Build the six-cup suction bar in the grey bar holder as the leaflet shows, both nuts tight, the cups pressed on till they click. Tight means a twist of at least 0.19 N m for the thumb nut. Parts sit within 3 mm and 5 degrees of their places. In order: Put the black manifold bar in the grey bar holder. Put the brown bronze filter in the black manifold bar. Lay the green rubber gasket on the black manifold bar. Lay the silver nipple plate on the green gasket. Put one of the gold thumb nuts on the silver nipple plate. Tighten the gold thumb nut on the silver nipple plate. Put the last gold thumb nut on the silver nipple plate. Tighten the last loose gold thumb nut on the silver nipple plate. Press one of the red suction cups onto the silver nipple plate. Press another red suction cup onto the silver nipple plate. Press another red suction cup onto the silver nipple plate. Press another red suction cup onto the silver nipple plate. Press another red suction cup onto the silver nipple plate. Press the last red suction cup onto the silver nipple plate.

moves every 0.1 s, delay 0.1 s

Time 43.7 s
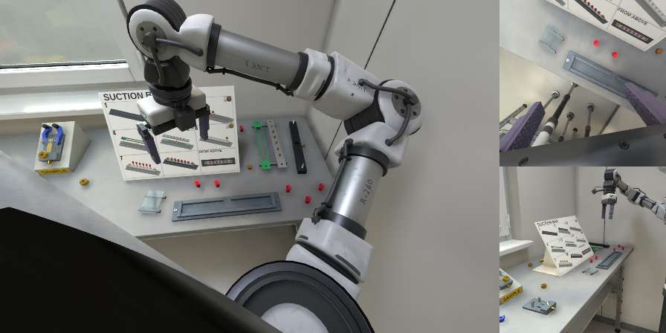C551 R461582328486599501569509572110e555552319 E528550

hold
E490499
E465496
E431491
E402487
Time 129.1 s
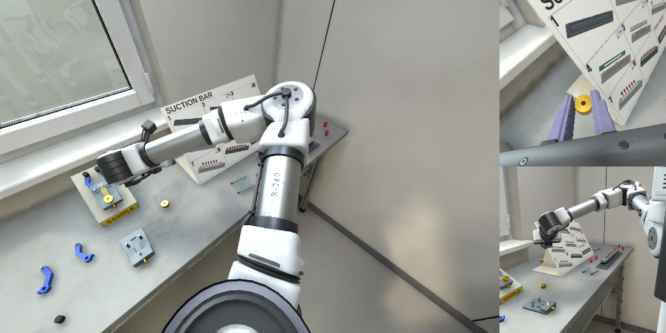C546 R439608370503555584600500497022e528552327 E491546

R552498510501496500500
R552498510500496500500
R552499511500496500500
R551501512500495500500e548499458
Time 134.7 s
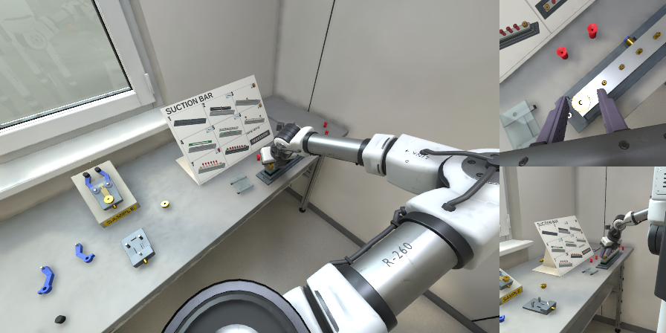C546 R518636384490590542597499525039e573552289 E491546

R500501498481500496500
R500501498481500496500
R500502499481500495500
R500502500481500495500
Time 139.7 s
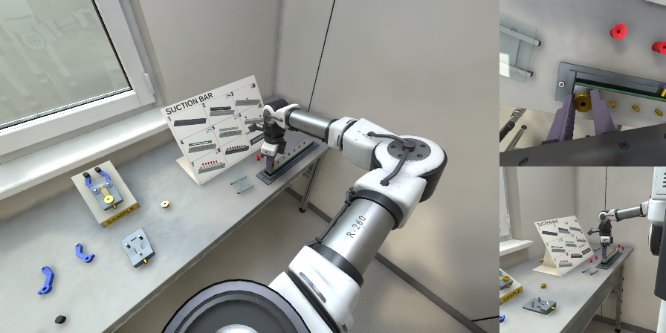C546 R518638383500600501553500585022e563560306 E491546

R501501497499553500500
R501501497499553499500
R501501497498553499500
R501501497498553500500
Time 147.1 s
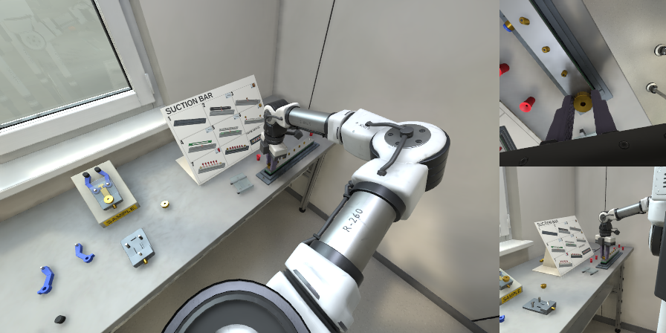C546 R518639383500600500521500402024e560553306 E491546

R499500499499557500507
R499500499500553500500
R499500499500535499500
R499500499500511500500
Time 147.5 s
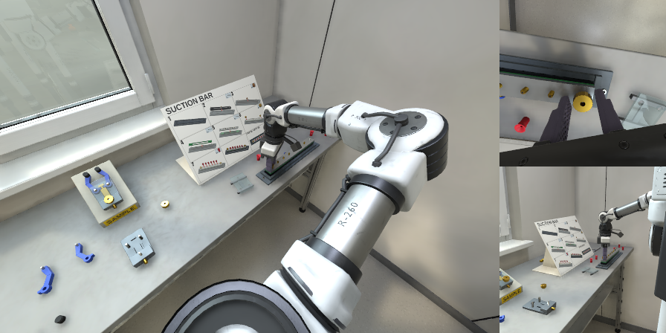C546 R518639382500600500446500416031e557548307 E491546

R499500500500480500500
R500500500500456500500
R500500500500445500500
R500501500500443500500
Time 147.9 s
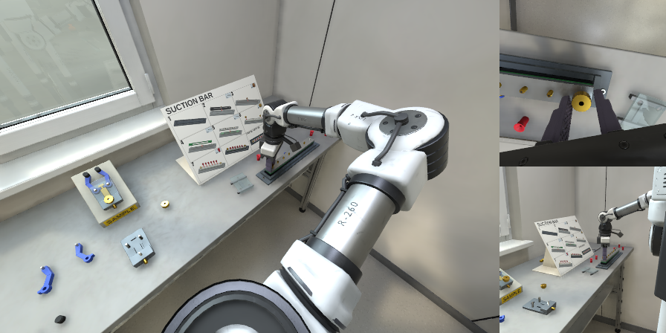C546 R518639382500600500480500402031e559551306 E491546

R500501500500443500500
R500500500500444500500
R500500500500444500500
R500500500500443500500
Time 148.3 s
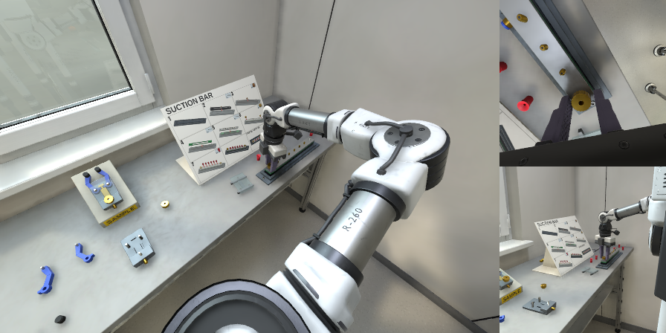C546 R518639382500600500559500419031e561556306 E491546

R500500500500443500500
R500500500500443500500
R500500500500443500500
R500500501500443500500
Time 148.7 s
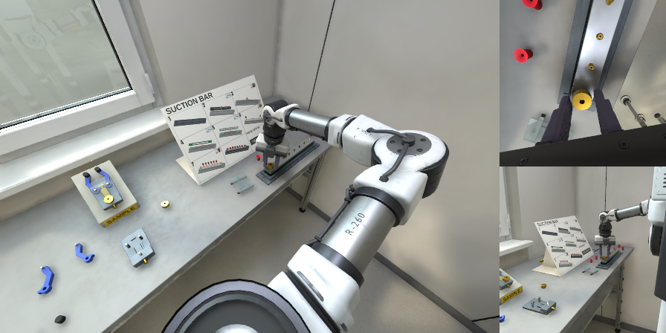C546 R518639382500600500599500489031e563560306 E491546

R500501500500444500500
R500500500500444500500
R500500500500443500500
R500500500500443500500
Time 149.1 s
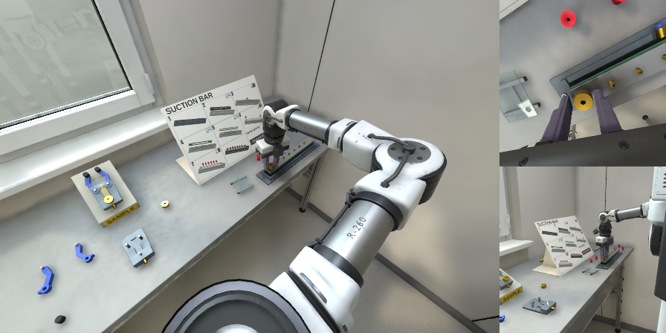C546 R518639382500600500575500566031e564564306 E491546

R500500500500443500500
R499500500500443500500
R500500500500443500500
R500500500500443500500
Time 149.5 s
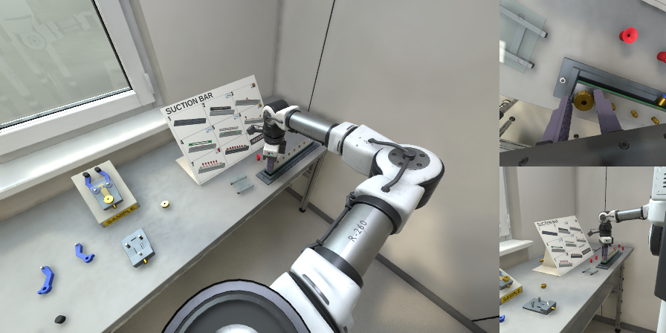C546 R518639383500600500501500600031e565566305 E491546

R500500500499444500500
R500500500499444500500
R500500500500443500500
R500500500500443500500
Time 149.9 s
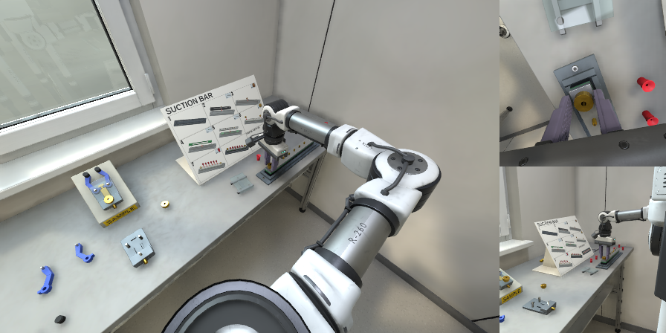C546 R518639382500600500427500569031e565569306 E491546

R500500500500443500500
R500501500500447500469
R500501500500465500500
R500500500500485500500
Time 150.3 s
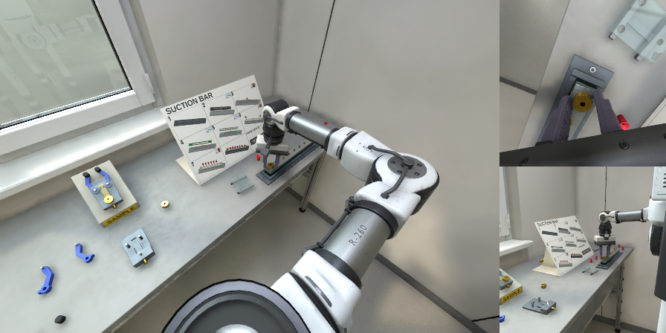C546 R518639382500600500400500498031e566571305 E491546

hold
hold
hold
hold
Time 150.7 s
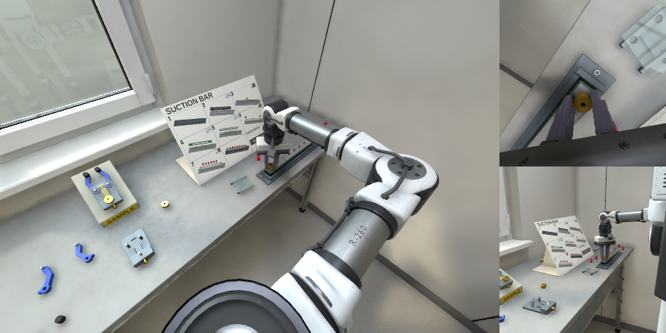C546 R518639382500600500400500491022e566571305 E491546

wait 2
R500500500500523500500
R500500500500546500500
R500500500500556500500
R500500500500557500500
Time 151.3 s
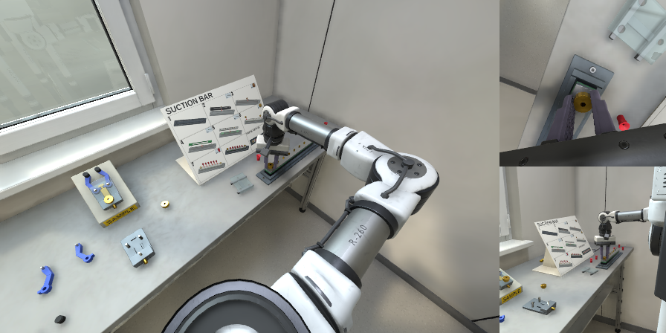C546 R518639383500600500406500533022e565569306 E491546

R500500500500557500500
R501500500500557500500
R501500500500557500500
R501500499500557500500
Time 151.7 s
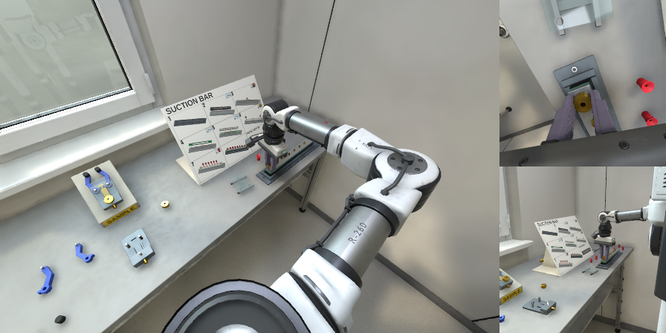C546 R518639383500600500461500592022e565567306 E491546

R501500499500557500500
R501500499499557500500
R501500499499557499500e498495501
R501500498499557499500
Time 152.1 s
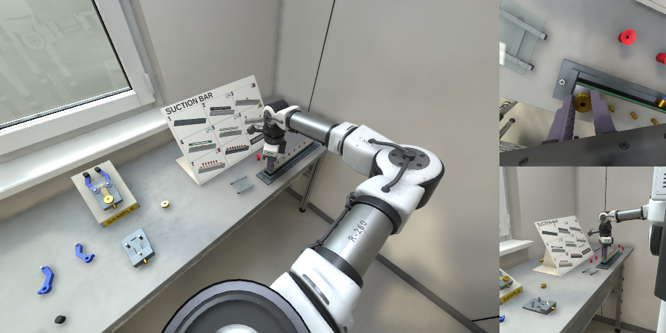C546 R518639383499600501542500591022e564565306 E491546

R501500498499557499500
R501500498499557499500
R501500497499557499500
R500500497499556499500
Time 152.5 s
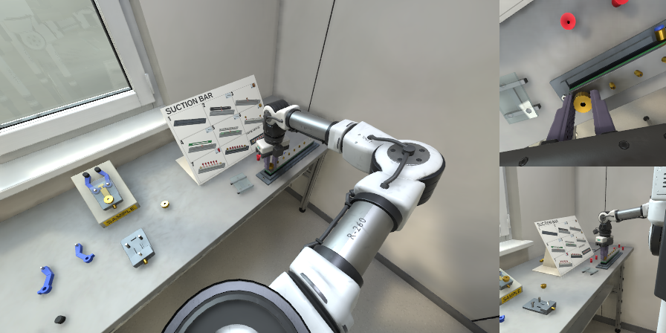C546 R518639383499600501598500519022e563562306 E491546

R500500497499556499500
R500500497499557499500
R500500497499557500500
R499500497499557500500
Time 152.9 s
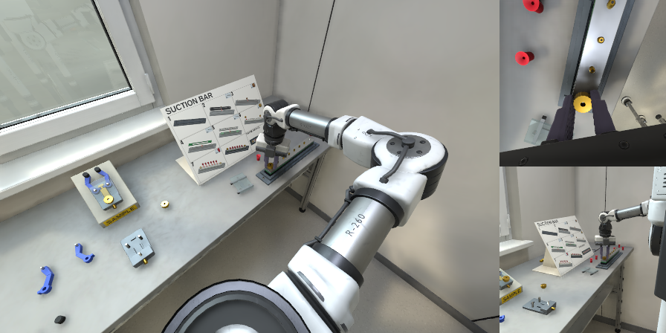C546 R518639383500600501586501449022e562558306 E491546

R499500497499557500500
R499500498499557500500
R499500498499556500500
R499500498499556500515
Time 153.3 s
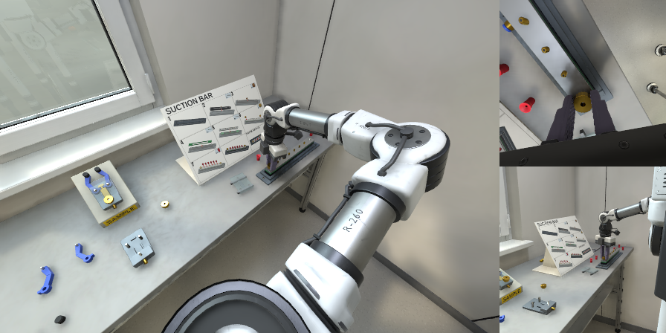C546 R518639383500600501520501402022e560553306 E491546

R498500498499557500509e494491502
R499500499499553500500
R499500499500535500500
R499500499500511500500
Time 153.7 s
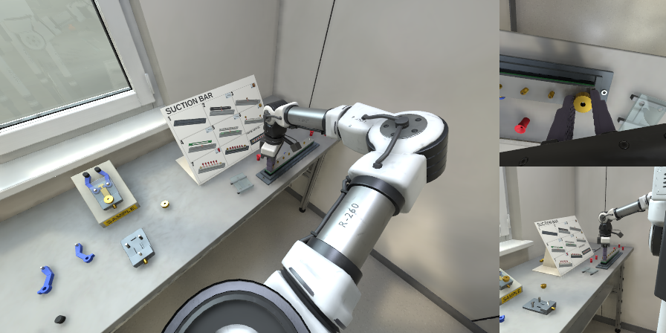C546 R518639383500600500446500416028e558549307 E491546

R499500500500480500500
R500500500500456500500
R500500500499445500500
R500500500499443500500
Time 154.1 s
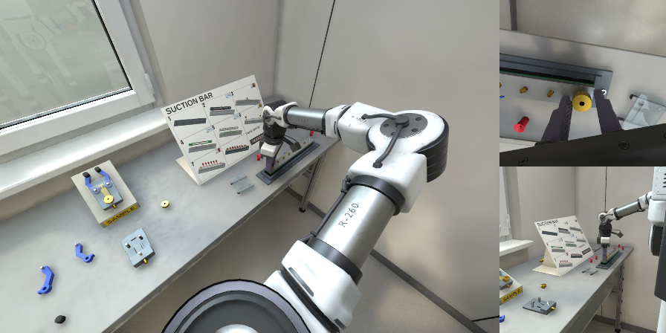C546 R518639382500600500480500402031e559552307 E491546

R500500500500443500500
R500500500500444501500
R500500500500444500500
R500500500500443500500
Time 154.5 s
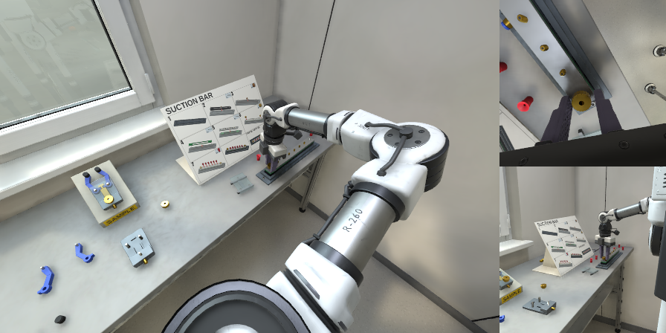C546 R518639382500600500559500419031e561557306 E491546

R500500500500443500500
R500501500500443500500
R500500500500443500500
R500500500500443501500
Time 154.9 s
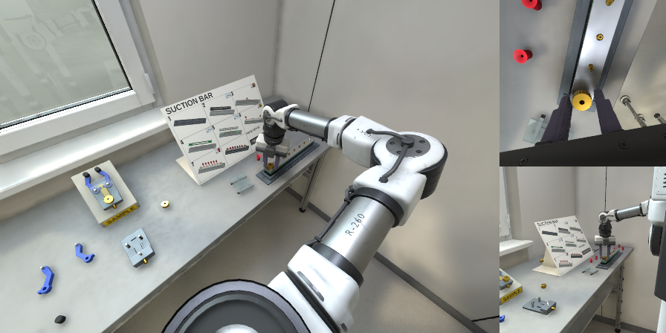C546 R518639382500600500599500489031e563561306 E491546

R500500500500444501500
R500500500500444500500
R499500500500443500500
R499500501500443500500
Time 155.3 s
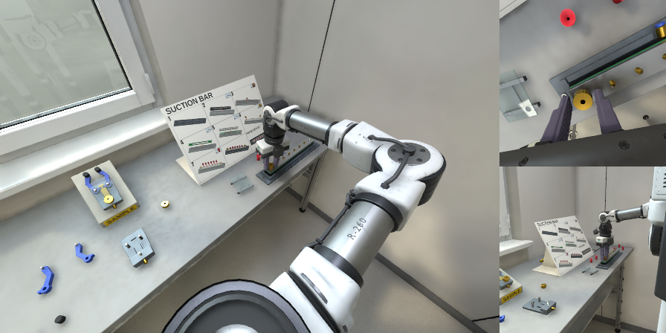C546 R518639382500600500575500566031e564564306 E491546

R500500500500443500500
R500500500500443500500
R500500500500443500500
R500500500500444500500
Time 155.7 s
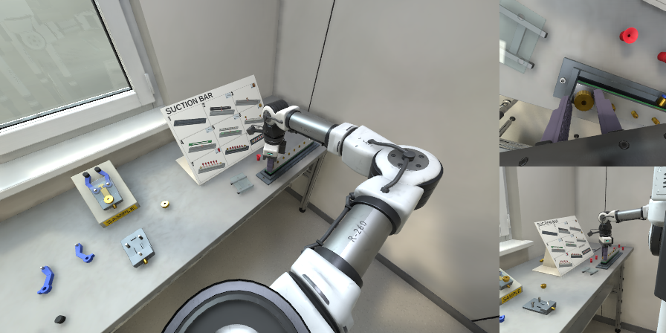C546 R518639383500600500501500600031e565567306 E491546

R500501500500444501500
R500500500500443500500
R500500500500443500500
R500500500500443500500
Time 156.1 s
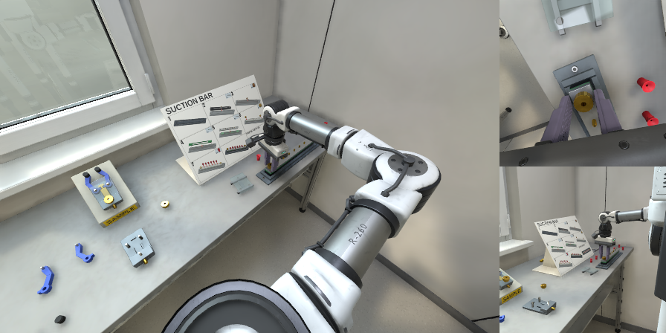C546 R518639383500600500427500568031e565569305 E491546

R500500500500443500500
R500500500500447500469
R500500500500465500500
R500500500500485500500
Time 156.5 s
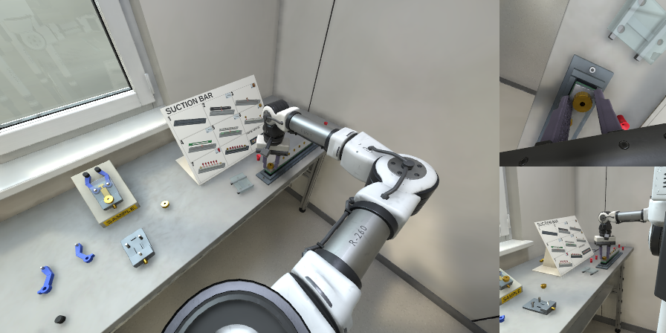C546 R518639383500600500400500498031e566571305 E491546

hold
hold
hold
hold
R500500500500523500500
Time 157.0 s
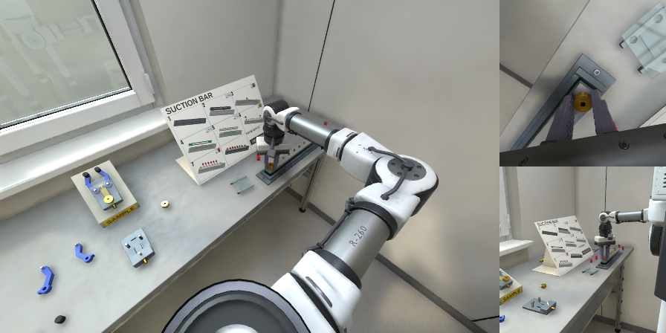C546 R518639383500600500400500491023e566571305 E491546

R500500500500546500500
R500500500500556500500
R500500500500557500500
R500500500499557500500
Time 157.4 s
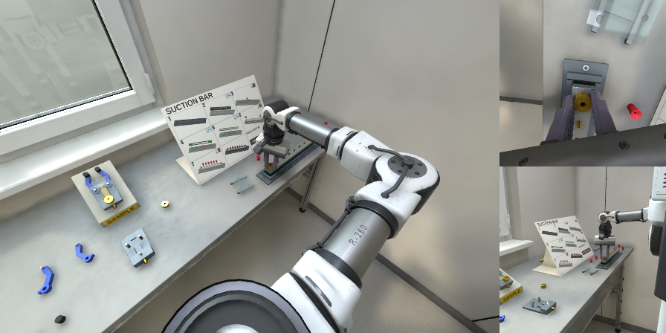C546 R518639383500600500420500561023e565569305 E491546

R500500499499557500500
R501500499500557500500
R501500499500557499500
R501500499499557499500
